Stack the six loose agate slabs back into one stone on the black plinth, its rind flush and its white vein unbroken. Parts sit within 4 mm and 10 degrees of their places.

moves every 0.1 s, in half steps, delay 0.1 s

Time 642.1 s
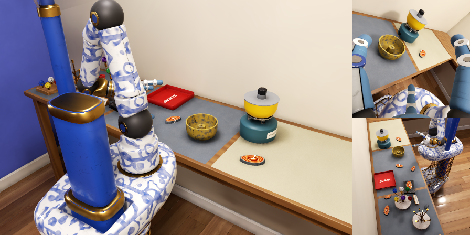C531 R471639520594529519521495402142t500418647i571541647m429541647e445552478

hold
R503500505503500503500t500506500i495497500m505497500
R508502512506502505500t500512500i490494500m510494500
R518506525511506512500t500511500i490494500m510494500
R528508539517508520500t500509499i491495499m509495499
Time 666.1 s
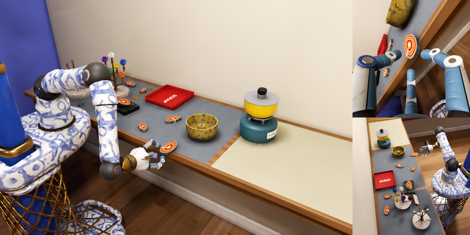C531 R470693500557530577480595477042t500471647i525514646m475514646e425606496

hold
hold
hold
R502506501507500495500
R503514505513500490500
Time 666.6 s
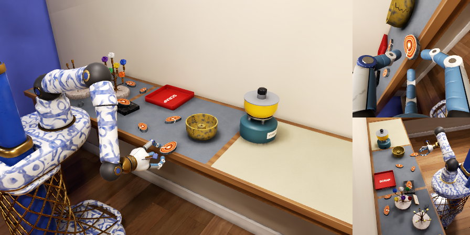C531 R471694500557530577480595477042t500471647i525514646m475514646e425606496

R508528509525500482500e492568457
R513536516532500477500e477586440
R518528525527500480500e477570452
R523514532515502489500e493540481
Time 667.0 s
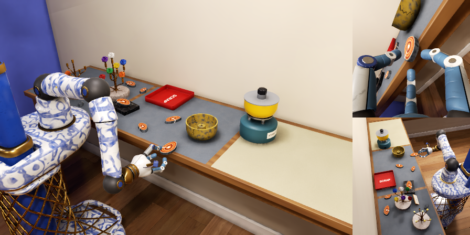C531 R473698503559510580492600494042t500471647i525514646m475514646e423619487

R521506531507502495500
R515502523t500503500i498499500m502499500
Rt500509500i493496500m507496500
R503500503t500513500i490494500m510494500
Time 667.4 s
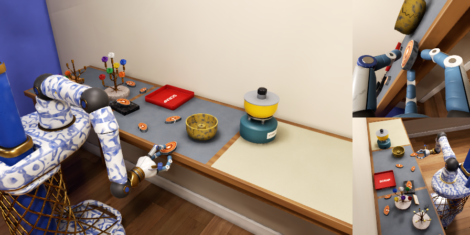C531 R477700509560500580498600501041t500472647i525514647m475514646e423625486

Rt500511500i490494500m510494500
R500500500t500504498i495497498m505497498
Rt500508495i489494494m510494494
Rt500514492i485491490m515491490
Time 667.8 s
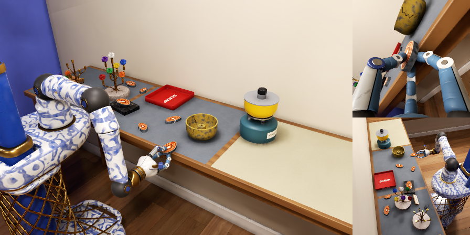C531 R477700509560500580498600501019t500483647i515509647m485509647e423625486

Rt500514493i486491491
R500498500t500514494i492491495m508492495
R500490500t500514493i496491496m504491496
R500478500t500514493
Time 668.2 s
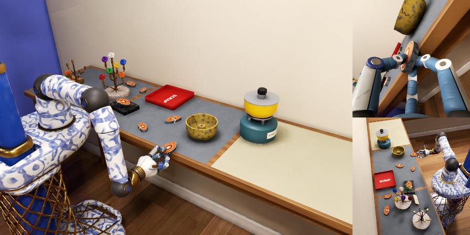C531 R477700509560500580498600501008t500485645i507507642m493507642e423624486

R500462500i496490496m504490496
R500450500
R500456500t500513494i492492494m509492494
R500470500
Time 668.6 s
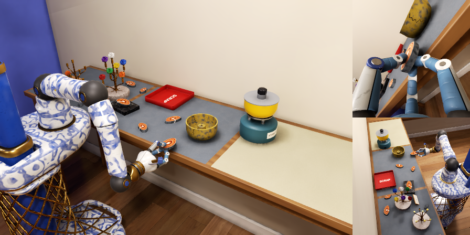C531 R477694509560501580498600501008t500484645i507507642m493507642e422617487

R500484500
hold
hold
hold
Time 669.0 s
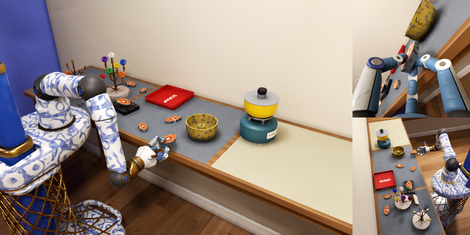C531 R477689509560501580498600501008t500484646i507507642m494508642e422614488

R500498500495500493500t500515492i490490492m509490493
R500498500489500485500t500516492i489490492m510490493
R500496500480500473500
R500496500472500461500
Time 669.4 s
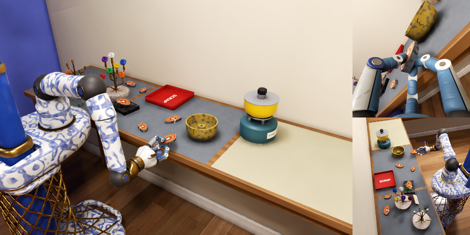C531 R477688509560501580503600497007t500485646i506507642m494507642e422613488

R500496500464500449500
R500494500458500441500
R500494500455500439500
R500494500455500439500
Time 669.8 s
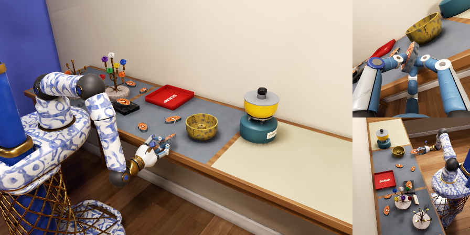C531 R477687509560500580542585468007t500485646i506508642m494508642e421613487

R500496500455500439500i489489492m510489492e502496504
R500496500455500439500
R499496502455498439500
R500496500455498439500
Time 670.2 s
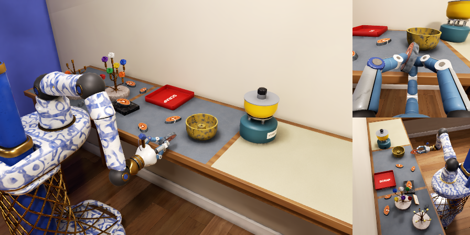C531 R477687509560501580570548447007t500485646i506507643m494507642e421612487

R500498500455500439500
R500500500455500439500
R500500500455500439500
R500500500455500439500
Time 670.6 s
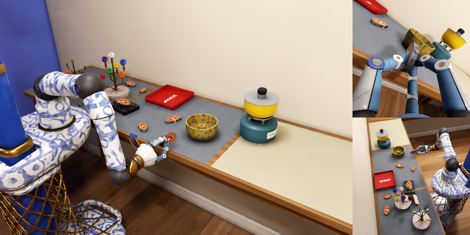C531 R477686509560501580580493440007t500485646i506507643m494507642e420611487

R500502500455500439500
R498506499455500439500
R498512499456498440500
R500518500455498439500
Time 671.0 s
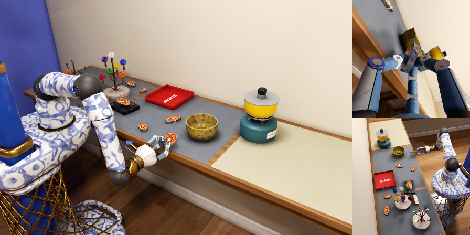C531 R477687509560501580564439452007t500485646i506507643m494507642e419612485

R502524501455500439500e505524497
R499528502458500441500e505526497
R499522502462500448500e502524494
R500516500467500455500
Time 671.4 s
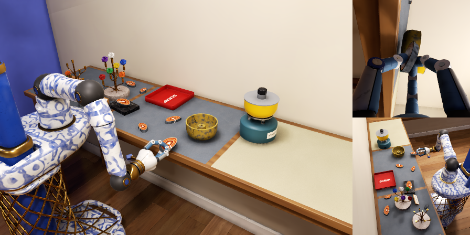C531 R477693509560501580524404483007t500485646i506507643m494507642e420617484

R500508500476500470500
R500504500484502482500
hold
R500500500500500497500
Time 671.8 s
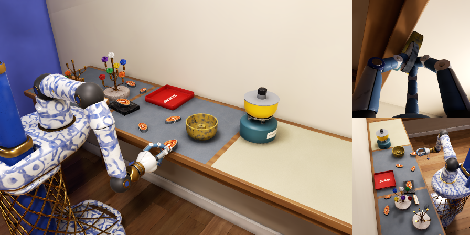C531 R477695509560501580503400499007t500484646i506507643m494507642e420619484

hold
R500498500500500500500
R500498500i489490492m511490492
R500504500496500502500
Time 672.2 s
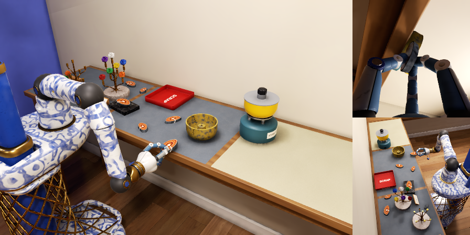C531 R477695509560501580503400499007t500484646i506507643m494507642e420619483

R502510501493500502500
R500512503493500502500
R500512503495500503500t500513494i492492494m508493494
Rt500504498i497497498m503497498
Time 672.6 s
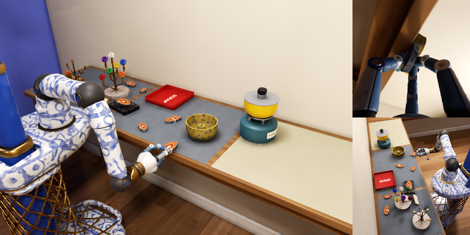C531 R477697509560505580504400503007t500484646i506507643m494507642e420618484

Rt500499500i501500500m499500500
R500500500t500499500i501501500m499501500
Rt500499500i502501500m498501500
Rt500498500i502501500m498501500
Rt500494500i507503501m494502501
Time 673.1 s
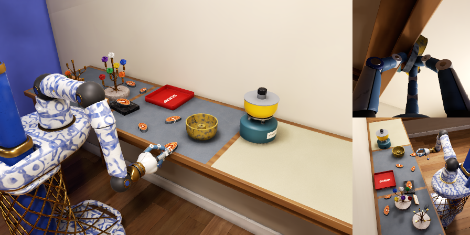C531 R478698509560506580505400504012t500482647i508509643m492509643e420619484

Rt500493500i512504503m489504503
Ri511503503m489503503
Ri508502502m492502502
Rt500499500i505501501m495501501
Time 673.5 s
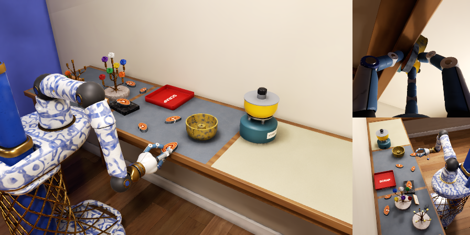C531 R478698509560506580505400504030t500475646i519512646m482512645e420619484

Rm497501501
Rt500497500i504501501m496502501
R495498493t500492500i508504500m492504500
R486498483t500487500i512507500m488507500
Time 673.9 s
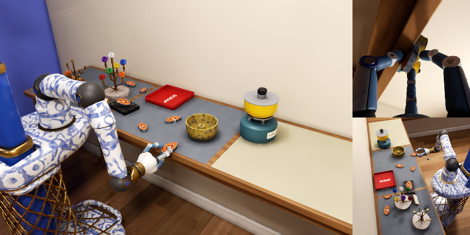C531 R478698509560506580505400504036t500474647i522513646m478513646e420619484

R473496464499500502500t500484500i514509500m485508500
R464490452495500506500t500487500i512507500m488507500
R472466461486502523500
R485444480475504539500
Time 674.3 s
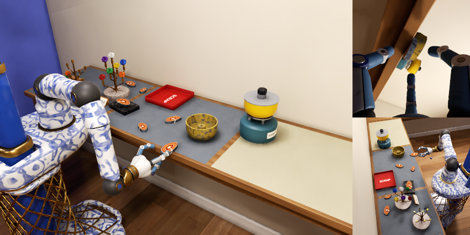C531 R472697502560509579507400506069t500457647i536521647m463521647e417617482

R497436500468506548500
R506440515464510550500
R510454526458516548500
R510466535454522543500
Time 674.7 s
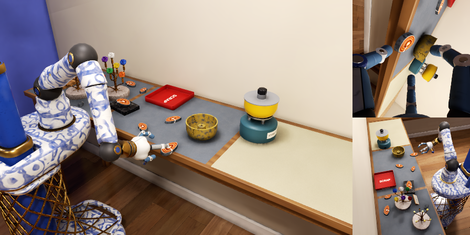C531 R471686501555545570540412525076t500454647i540523646m460523646e416589497

R510476542454528537500
R510482545453530531500
R510490545451532527500
R510496545451532524500
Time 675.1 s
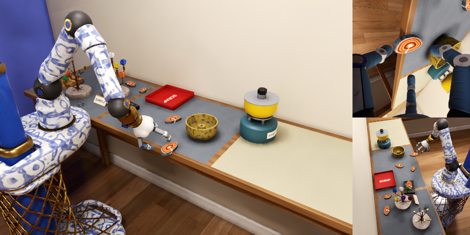C531 R472681508548579538568439540076t500454647i540523646m460523646e409568523

R507498542456530518500
R508500535463526511500
R505502525472518505500
R504502517482510503500
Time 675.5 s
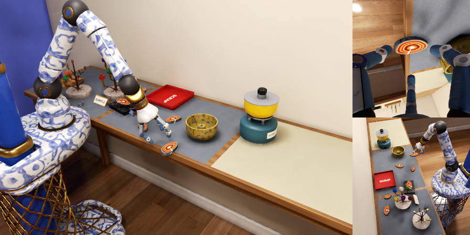C531 R473681515540591498585464539076t500454647i540523646m460523646e403562543

R504502508492506504500
hold
R500500500500500500500
hold
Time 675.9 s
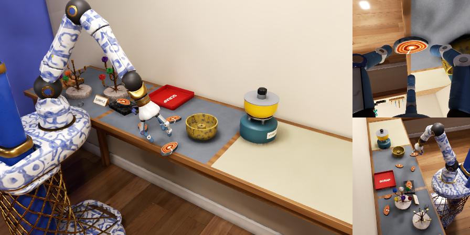C531 R474681516539592491587467538076t500454647i540523646m460523646e403562550

hold
R504504501501500506500
R508508499503500513500
R518516497505500522500
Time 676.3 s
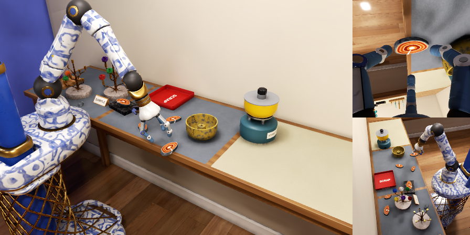C531 R474682516536593491587469538076t500454647i540523646m460523646e404563551

R522526495508498535500e569560542
R527536496508498543500
R527542496508500543500t500503500i498499500m502499500
R518544494506500531500t500502500
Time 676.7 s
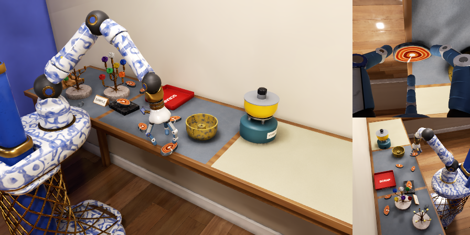C531 R479688515511599497593491537076t500454647i540523646m460523646e418575558

R508542496503500515500t500505499i493496499m507496499
R502532501t500503500i497498500m503498500
R500520500502500501500t500503500i497498500m503498500
R500508500
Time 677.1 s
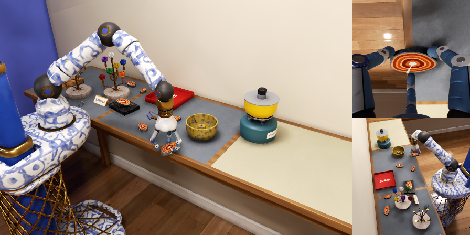C531 R480696515499600499593501536066t500458646i535520646m465520646e428586557

Rt500506500i494497500m506497500
Rt500510500i496498500m504498500
Rt500505500i500500501m499500500
Rt500501499i497498499m503498499
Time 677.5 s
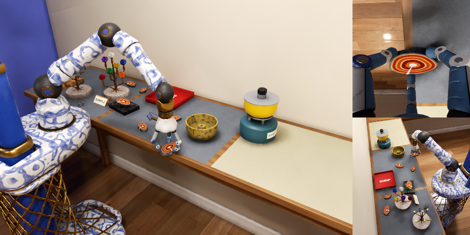C531 R480697515499600500593501537060t500464647i533519647m466520647e428587557

Rt500503499i492496498m509494498
Rt500506498i488493497m514491497
R500498500t500507498i489495497
R500490500m513493497
R499480502500502497500t500507498i489497497
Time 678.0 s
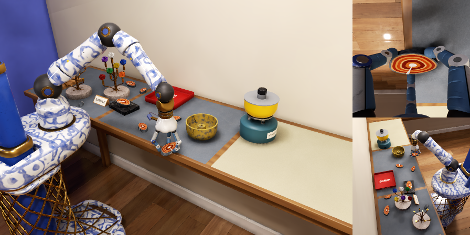C531 R480696515499600500593501537057t500464646i532517646m467519647e428587557

R498468509499506489500m512494497
R499460520498512477500i490498498
R496458530498518467500
R496460536499524460500e430434515
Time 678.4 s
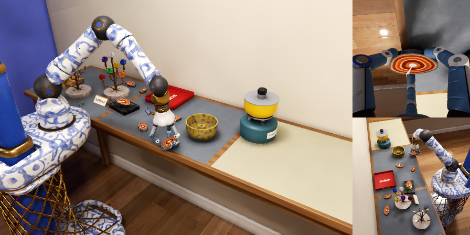C531 R480689518511599498595490530057t500465646i531517646m467519647e422580558

R495466535501522462500e434442505
R494472529501518467500i489499498
R497482519501512477500
R498488512502508486500
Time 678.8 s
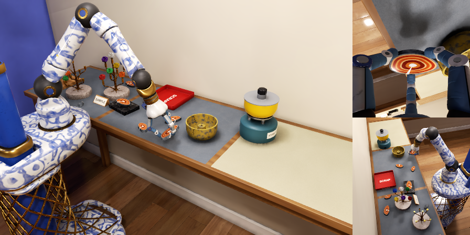C531 R480683525536593494592465516057t500465646i531517646m467519647e409568559

hold
hold
hold
R494498508503504500500
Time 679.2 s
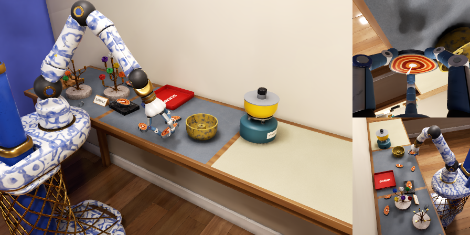C531 R480682525540591494591461514057t500465646i531518646m466519647e406565557

R487496518506508499500
R476494535510514500500
R465494552514522502500
R455492567520528501500
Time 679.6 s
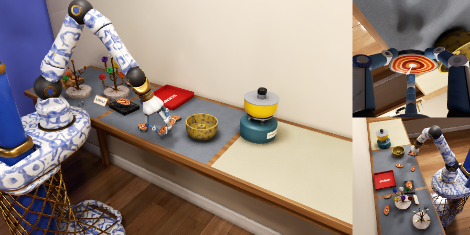C531 R476681531540592496592460504057t500465646i531518646m466519647e403564558

R447490576524532502500
R445490579526534503500
R445492582525534505500
R445492582526536506500t500505499i489500498m513493496e448486522
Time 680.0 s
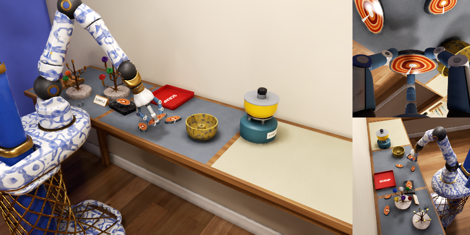C531 R465679548539592502589463474057t500465646i531518646m466519647e392559562

R445492582528536507500e448488516
R445490582528536507500e448488509
R446490580525536508500
R446490580525534510500
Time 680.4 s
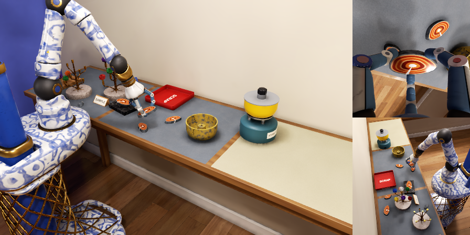C531 R453677566536593509579475445057t500465646i530519646m465518647e380556565

R445492582524536512500
R445492582520536514500i491498498m514494496
R445492582516536518500e442512548
R445492582512536523500e438522565
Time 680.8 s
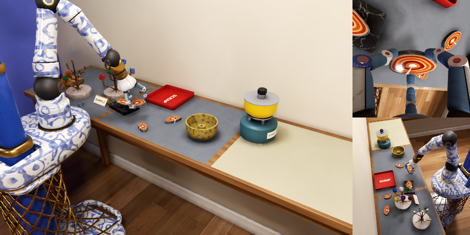C531 R441675583532594515562491422057t500465646i530519646m465519647e369555568

R447494583509536523500e437530573
R448498582504536527500
R449504580499534530500
R457518571491530529500
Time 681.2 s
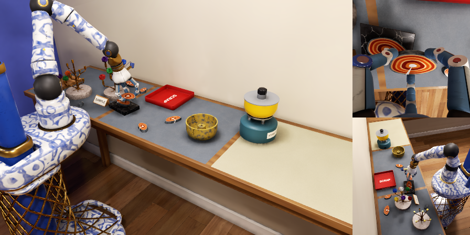C531 R431674599520597513542503409057t500465646i530518646m466519647e356562584

R467532556488524527500m515495496
R480538533488514521500
R490534515490506515500
R498524506494502511500m514494496
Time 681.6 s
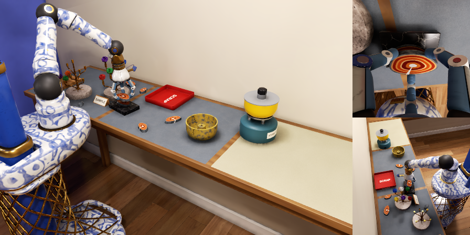C531 R423680611504600502524501403057t500465646i531518647m466519647e353573599

R500514503496500505500
R500506500
Rt499504499
hold
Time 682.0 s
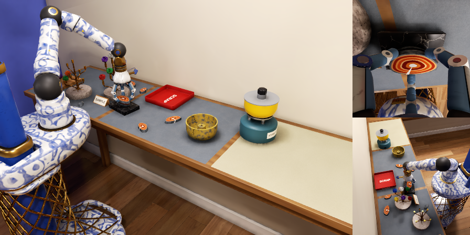C531 R423684611499600499523499403057t500465646i531518647m466520647e355577603

hold
R500502500
R500504500
R500506500
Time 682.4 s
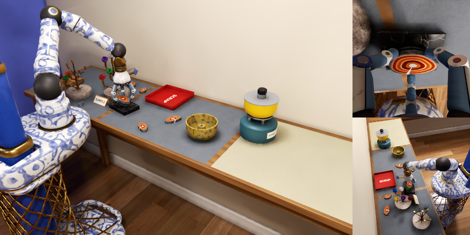C531 R423685611499600499524499403057t500465646i531518647m466520647e356577603

R500506500t500503499i492499498m511495497
Rt500501500i497500500m504498500
Rt500499500i501500500m499500500
Rt500499500i501501500m499501500
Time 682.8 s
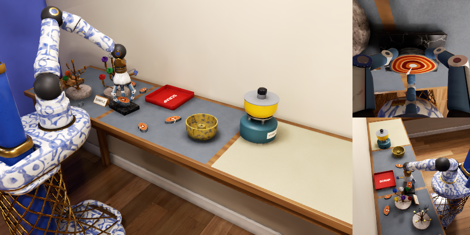C531 R423686611499600499524499403059t500464646i531519647m465520647e356577604

Rt500498500i502501500m499501500
Rt500497500i502502500m499501500
Rt500494500i505503500m496502500
Rm497502500
Rm499501500
Rt500498501m501500500
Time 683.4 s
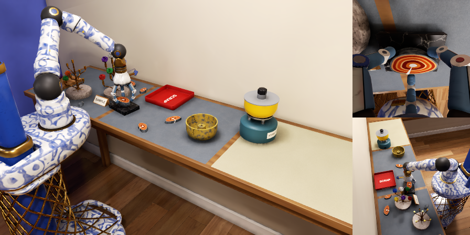C531 R423685611499600499524499403067t500460646i535521647m462522647e356577604

hold
R500494500501498498500
R502484501503498497500
R506466502505498494500
R513454506510494490500
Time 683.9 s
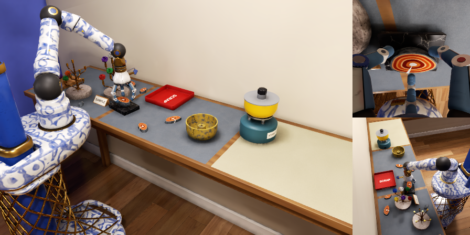C531 R423684612500600500524500403071t500457647i537522647m462522647e355576602

R533452514517482483500
R552456522522472477500
R560464534522466474500e522472467
R561472543517460473500
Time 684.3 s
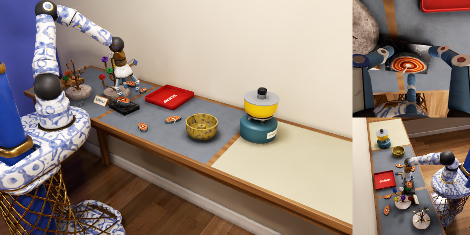C531 R430674615511599512537507407071t500457647i537522647m462522647e356568594

R555480553512456473500
R548486561506454474500
R540492567501452477500
R535496573497450479500
